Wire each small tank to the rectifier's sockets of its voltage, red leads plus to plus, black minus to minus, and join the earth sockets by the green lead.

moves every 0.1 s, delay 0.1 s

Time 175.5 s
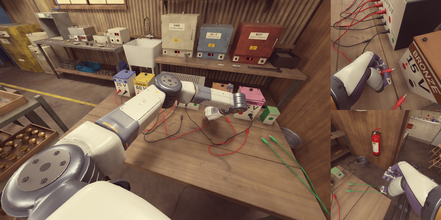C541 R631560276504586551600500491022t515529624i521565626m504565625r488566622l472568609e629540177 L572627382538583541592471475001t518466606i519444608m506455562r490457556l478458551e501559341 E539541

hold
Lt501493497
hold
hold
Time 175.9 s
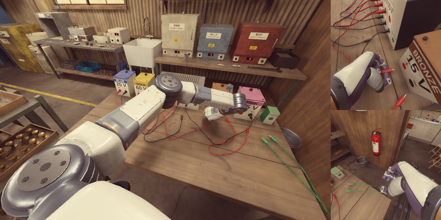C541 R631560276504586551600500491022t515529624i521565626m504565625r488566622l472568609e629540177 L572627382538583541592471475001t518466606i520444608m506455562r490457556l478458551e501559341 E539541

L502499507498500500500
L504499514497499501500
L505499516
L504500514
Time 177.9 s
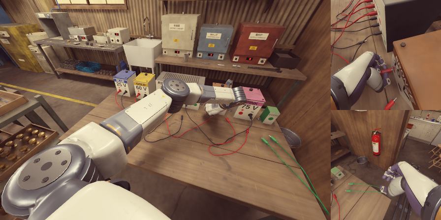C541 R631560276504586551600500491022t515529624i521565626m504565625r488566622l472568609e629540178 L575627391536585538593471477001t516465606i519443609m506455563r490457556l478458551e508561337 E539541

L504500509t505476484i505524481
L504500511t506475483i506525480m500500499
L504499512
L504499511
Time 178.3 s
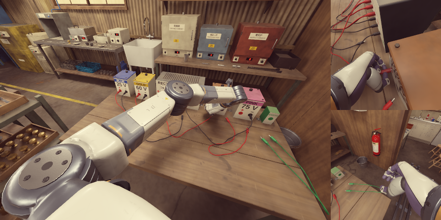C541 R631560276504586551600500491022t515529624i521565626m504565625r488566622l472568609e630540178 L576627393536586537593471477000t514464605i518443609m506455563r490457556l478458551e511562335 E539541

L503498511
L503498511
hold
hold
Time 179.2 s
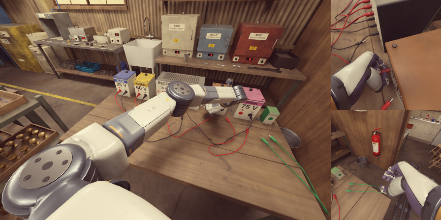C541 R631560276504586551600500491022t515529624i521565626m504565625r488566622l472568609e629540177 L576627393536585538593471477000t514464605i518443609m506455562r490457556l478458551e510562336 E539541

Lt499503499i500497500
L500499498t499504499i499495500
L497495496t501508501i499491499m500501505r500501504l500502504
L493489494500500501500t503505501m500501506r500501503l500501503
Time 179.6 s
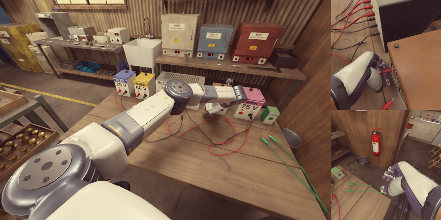C541 R631560276504586551600500491022t515529624i521565626m504565625r488566622l472568609e629540177 L576626392536586537593471477006t513468605i518438609m506455563r490457556l478458551e509561337 E539541

L482482491501499503500i499497499m500499507r500502506l501502506
L472479486502499504500m500500506r500501504l501500503
L461483485503498506500t501500501m500501505l500500503
L454491485503498507500i500501500m500501504r500500502l500500502
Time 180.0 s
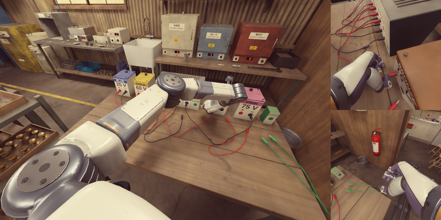C541 R631560276504586551600500491022t515529624i521565626m504565625r488566622l472568609e629540177 L568620388532586539594475477012t516472606i517433608m506456571r490459562l478460557e498554343 E539541

L450499486503498508500r500500502
L448503487503498508500r500500502
L447506488503497508500r500500502l501500501
L448506489503497507500
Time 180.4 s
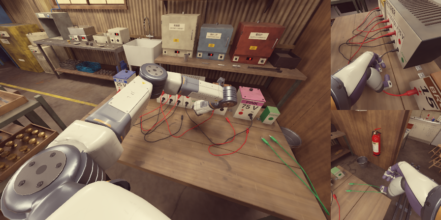C541 R631560276504586551600500491022t515529624i521565626m504565625r488566622l472568609e629540177 L548619382523587544597486479012t517472607i517434608m506457574r490459564l478460558e483551349 E539541

L452508489502498507500
L458510490502498507500r500500501l500501501
L470512493502498507500
L483512496502498506500
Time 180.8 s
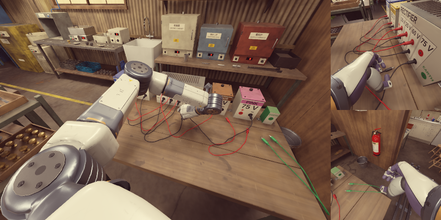C541 R631560276504586551600500491022t515529624i521565626m504565625r488566622l472568609e629540177 L529622379513587548598495481011t517472607i517434608m506457574r490459566l479461560e473552351 E539541

L494508498
hold
L500500500
hold
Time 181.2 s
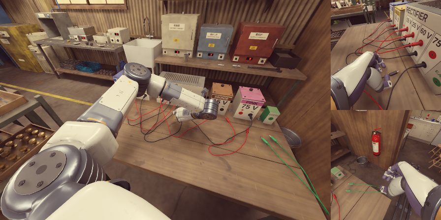C541 R631560276504586551600500491022t515529624i521565626m504565625r488566622l472568609e629540177 L526625378509586549598500483011t517472607i517434608m506457574r490460566l478461560e473553351 E539541

hold
hold
L501504507501499500500
L501508513501497500500
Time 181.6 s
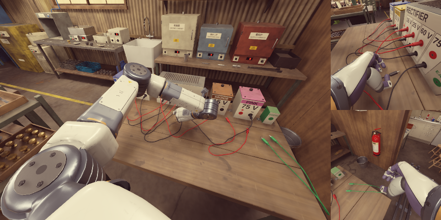C541 R631560276504586551600500491022t515529624i521565626m504565625r488566622l472568609e629540177 L526625378509586549598500483011t517472607i517434608m506457574r490460566l478461560e474553351 E539541

L500513515500496500500
L500515512500497501500
L500517507
L500518503
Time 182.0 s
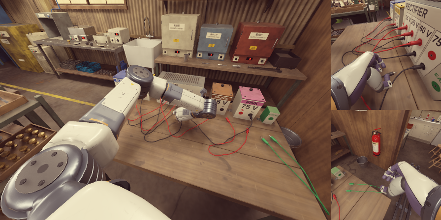C541 R631560276504586551600500491022t515529624i521565626m504565625r488566622l472568609e629539177 L526630383506586550599500487011t517472607i517434608m506457574r490460566l478461560e476556350 E539541

L500517500
L500515500t501495500i501505500
L500510500
L500506500i500506500
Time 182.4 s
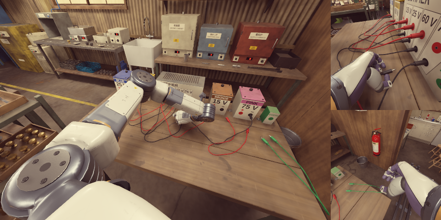C541 R631560276504586551600500491022t515529624i521565626m504565625r488566622l472568609e629540177 L526636384506586550599501487008t518470607i518437608m506457574r490460566l478461560e477560350 E539541

Li500505500
Li500505500
Lt499498500i501505500
Lt499499498i500503498
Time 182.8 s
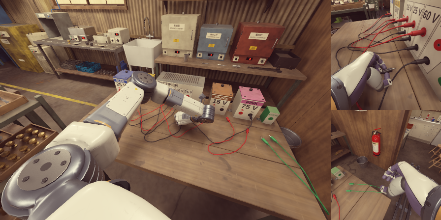C541 R631560276504586551600500491022t515529624i521565626m504565625r488566622l472568609e629540178 L526637384506586551599500487003t518468607i518442608m507457574r490460566l478461560e478560350 E539541

Lt500492495i502509495m500500498r500500498l501499498
L500500500t501485492i503514491m500500497r500500497
L499493497t501484492i503514491m500500497l501500497
L499483494t501487494i502512493m500500497r500500497l501500497
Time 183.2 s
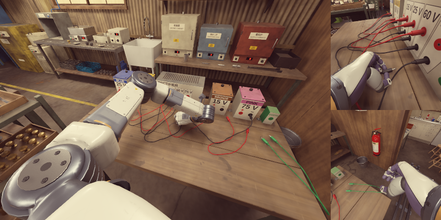C541 R631560276504586551600500491022t515529624i521565626m504565625r488566622l472568609e629540177 L526637383506586550599501487001t518466606i519444607m507456572r490459564l479461558e477560350 E539541

L498469490t501491496i502509496m500500497r500500497
Re500500500 L498457487t501493497i501507497m500500497r500500497l500500498e491472502
L498448488m500500497r500500497l500500498e492460500
L498443490500499500500t500491495i500509495m500500497l500500498e495452497
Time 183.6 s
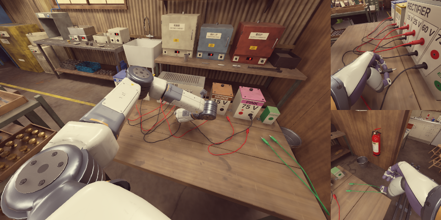C541 R631560276504586551600500491022t515529624i521565626m504565625r488566622l472568609e629540177 L526624379507586550599500487001t518466606i520444608m507456568r490460561l479461555e474549351 E539541

L497441494t501490495i501510494m500500497r500499497l500499498e494449494
L497443496t501488494i502512493m500500497l500499498e494450491
L497452497t502487493i503513492e494460491
L498465498t501491495i502509495m500499498r500499498l500499498
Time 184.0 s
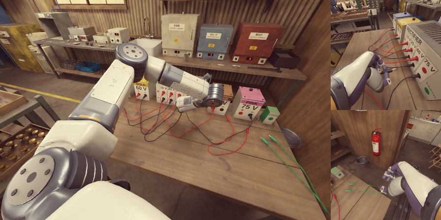C541 R631560276504586551600500491022t515529624i521565626m504565625r488566622l472568609e629540177 L525601377506586551599500487001t517466606i519444608m507456564r490459557l479460552e472531348 E539541

L498489499t501493496i501507496
L499508500m500499499r499499499l500499499
L500512501r499498499
hold
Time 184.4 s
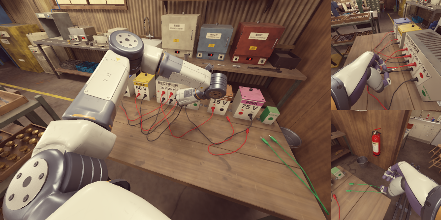C541 R631560276504586551600500491022t515529624i521565626m504565625r488566622l472568609e629540177 L524598376506586550599500487001t518466606i519444608m507455563r490458556l478459551e471530348 E539541

hold
L500500499
hold
B501498501
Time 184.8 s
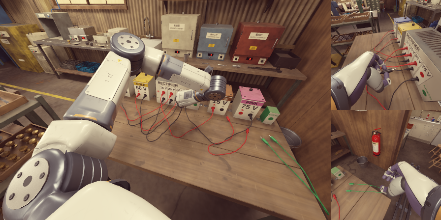C541 R631560276504586551600500491022t515529624i521565626m504565625r488566622l472568609e629540177 L524598377506586550599500488001t518466606i519444608m507455563r490457555l478458551e471530348 E539541

B503492502
B507483505
B510474508
B513465511
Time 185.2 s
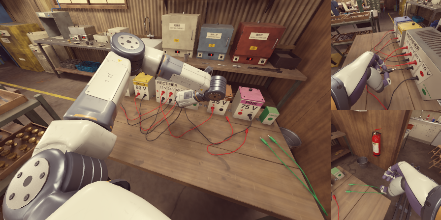C541 R631560276505586550600500491022t515529624i521565626m504565625r488566622l472568609e632540177 L524598376506586550599500487001t518466606i519444608m507455563r490457555l478458551e474530347 E539541

B516458513
B518451515
B519445517
B520441518
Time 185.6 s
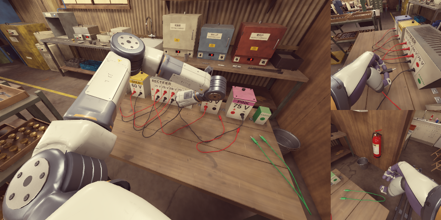C541 R631560276505586550600500491022t515529624i521565626m504565625r488566622l472568609e633540177 L524598376506586550599500487001t518466606i519444608m507455563r490457555l478458551e474530346 E539541

B520436519
B520433520
B520432520
B519432520
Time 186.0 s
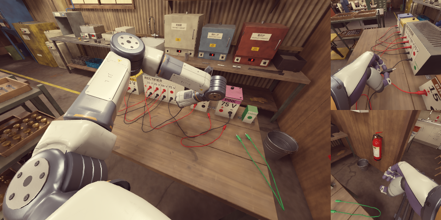C541 R631560276504586551600500491022t515529624i521565626m504565625r488566622l472568609e633540177 L524598377506586550599500487001t518466606i519444608m507455563r490457555l478458551e474530346 E539541

B517435520
B515437519
B513441518
B511445516
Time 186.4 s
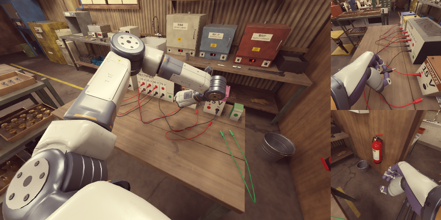C541 R631560276504586550600500491022t515529624i521565626m504565625r488566622l472568609e632540177 L524598376506586550599500487001t518466606i519444608m507455563r490457555l478458551e473530346 E539541

B509452514
B508460512
B506468510
B504476507
